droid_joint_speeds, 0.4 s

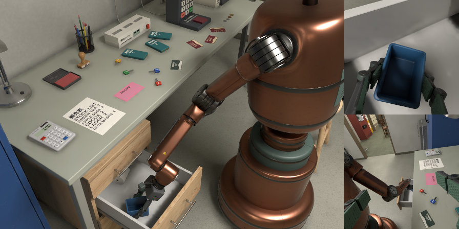R joints 74 46 -21 88 -56 86 -43, 530 -21 1182, -22 88 -42, 97 25 2, 138. L joints 48 -3 113 68 -6 -34 -57, 434 605 346, 40 42 -81, 73 -69 0, 72. Torso joints 267. Camera -155 1200 1648, 41 -63 -66, -83 -55 0

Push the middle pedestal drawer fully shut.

[0.00, 0.00, 0.00, 0.00, 0.00, 0.00, 0.00, 0.00, 0.00, 0.00, 0.00, 0.01, 0.00, 0.00, 0.00, 0.30, 0.000]
